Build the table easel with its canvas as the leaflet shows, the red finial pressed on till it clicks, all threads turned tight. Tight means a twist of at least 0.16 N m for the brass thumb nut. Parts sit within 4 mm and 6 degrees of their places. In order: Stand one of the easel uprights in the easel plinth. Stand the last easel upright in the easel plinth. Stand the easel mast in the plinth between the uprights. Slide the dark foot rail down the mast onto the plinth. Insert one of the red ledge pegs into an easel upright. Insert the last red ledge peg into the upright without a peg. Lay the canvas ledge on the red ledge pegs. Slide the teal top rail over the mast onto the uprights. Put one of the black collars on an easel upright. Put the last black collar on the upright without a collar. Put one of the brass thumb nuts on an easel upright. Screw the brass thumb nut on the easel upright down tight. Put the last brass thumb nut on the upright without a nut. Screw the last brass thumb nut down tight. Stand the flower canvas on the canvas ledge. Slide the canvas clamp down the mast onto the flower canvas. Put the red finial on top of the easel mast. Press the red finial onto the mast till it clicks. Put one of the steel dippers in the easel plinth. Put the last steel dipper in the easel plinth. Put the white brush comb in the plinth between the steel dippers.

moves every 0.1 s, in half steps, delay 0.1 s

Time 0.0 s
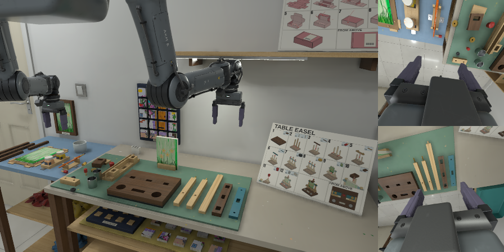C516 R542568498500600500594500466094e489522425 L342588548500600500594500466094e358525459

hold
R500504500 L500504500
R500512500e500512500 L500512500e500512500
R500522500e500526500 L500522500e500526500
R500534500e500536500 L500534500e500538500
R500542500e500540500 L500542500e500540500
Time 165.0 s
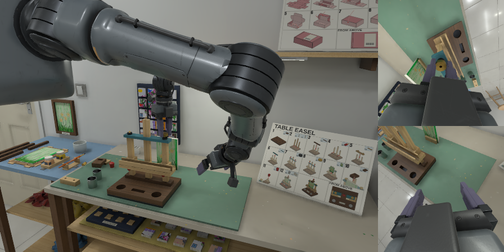C516 R524598460471568568592500539094e525508352 L478581502500600500410500456027e418476527

L500500500500604500500
L500500500500606500500
L500500500500606500500e506480489
L500500500501604499500e503490494
L500500500501604499500e500498500
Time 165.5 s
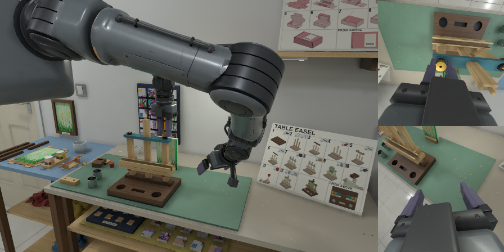C516 R524598460471568568592500539094e525508352 L478581502500600499415500552027e420468523

L500500500500604500500e501498499
L501500501500604500500e503500497
L500500500500606500500e500502500
L500500500500606500500e500500500
L500498500500604500500e501500499
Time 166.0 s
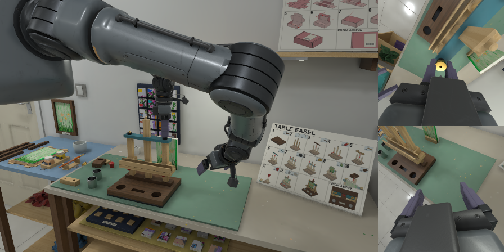C516 R524598460471568568592500539094e525508352 L478581502500600500499500600027e420468522

L500498500500604500500e500502500
L500498500500604500500e500500500
L501498501500606500500e501492496
L501500501500604500500e501498499
L500498500500604500500
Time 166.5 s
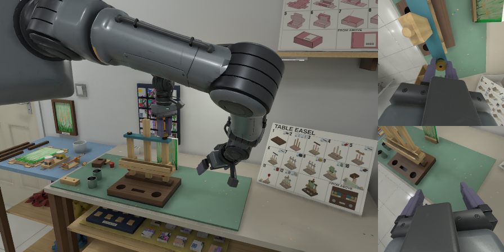C516 R524598460471568568592500539094e525508352 L478581502500600500584500555027e421468522

L500498500500606500500
L500498500500606500500
L500498500500604500500
L500498500500580500500
L501498501500538500500
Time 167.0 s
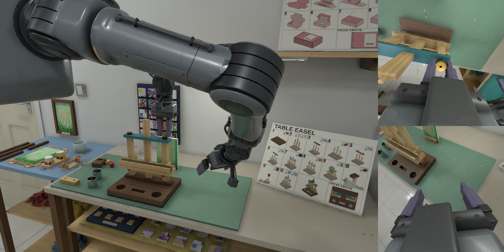C516 R524598460471568568592500539094e525508352 L478582502500600500591500459027e423462517

hold
hold
L500498500
L500498500501500499511
hold
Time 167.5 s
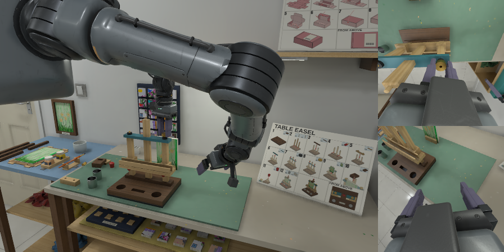C516 R524598460471568568592500539094e525508352 L478581502500600500583500444027e423461516

L500498500500500500500
hold
hold
L500502500
L500502500500476500500
L500500500500434500500
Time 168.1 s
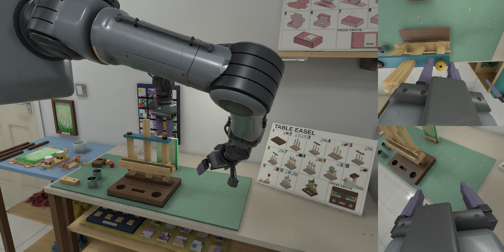C516 R524598460471568568592500539094e525508352 L478581502500600500583500444038e423461516

L499500501500404500500
L499500501500396500500
L500502500500396500500
L500502500500396500500
L500500500500396500500
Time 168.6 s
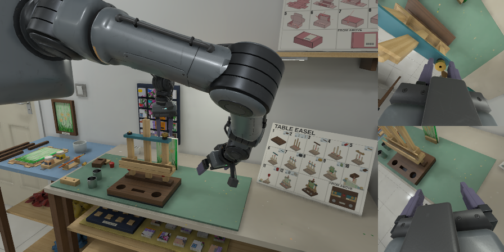C516 R524598460471568568592500539094e525508352 L478581502500600500597500524038e420468522

L500500500500396500500
L500500500500396500500
L500500500500396500500
L500502500500394500500
L500502500500396500500
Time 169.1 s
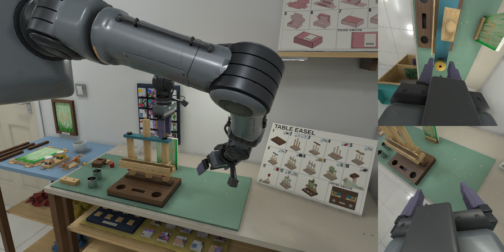C516 R524598460471568568592500539094e525508352 L478581502500600500531500595038e418477527

L500500500501396501500
L500500500501396501500
L501500499500396500500e499508501
L500500500500396500500e500498500
L500500500500396500500e500496500
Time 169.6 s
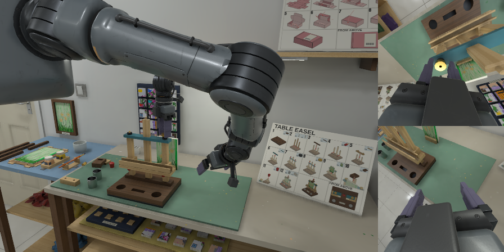C516 R524598460471568568592500539094e525508352 L478582502500600500436500577038e416484529

L500500500500394500500e499502501
Re500500500 L500500500501396499500e500500500
L500502500500396500500e499504501
L500500500500396500500e500500500
Re501500501 L500500500500396500500e501502499
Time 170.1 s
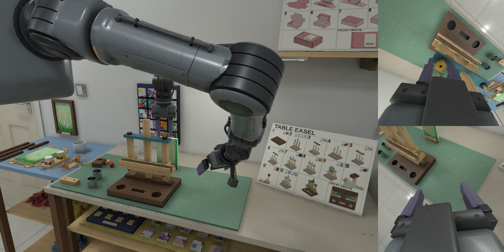C516 R524598460471568568592500539094e525508352 L478582502500600500401500488038e416484529

L501500499500396500500e501498499
L500500500500394500500e500500500
Re497506497 L500500500500394500500e500496497
L500502500500396500500e500502500
Re500502497 L499500499500420500500e500502500
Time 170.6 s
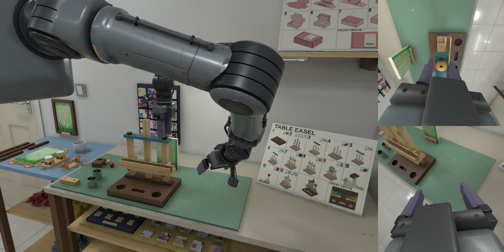C516 R524598460472568568592500539094e525508352 L478582502500600500458500409038e416483529

L500498500500462500500
hold
hold
L500500500500500500483
hold
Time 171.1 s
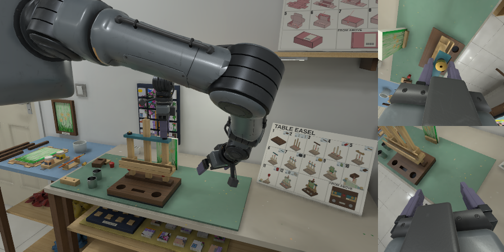C516 R524598460471568568592500539094e525508352 L478582502500600500493500400038e416484529

hold
hold
hold
hold
L500500500500524500500
L500500500500568500490
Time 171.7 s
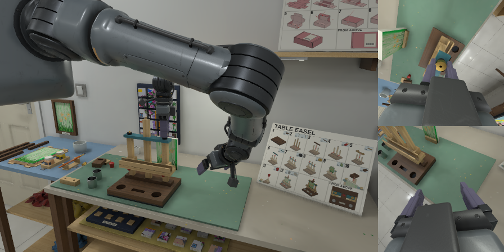C516 R524598460471568568592500539094e525508352 L478582502500600500491500400027e416484529

L500500500500596500500e507472493
L500500500500604500500
L500500500500604500500
L500500500500604500500e509466486
L500500500500604500500
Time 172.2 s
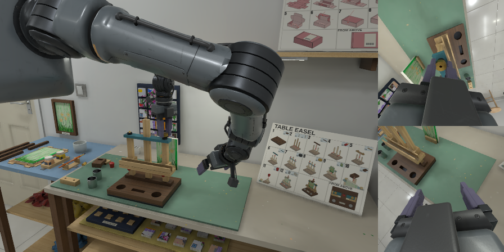C516 R524598460471568568592500539094e525508353 L478582502500600500415500447027e418478527

L500500500500604500500
L500500500500606500500
L500500500500606500500
L500500500500604500500e506480489
L500500500500604500500e503490494
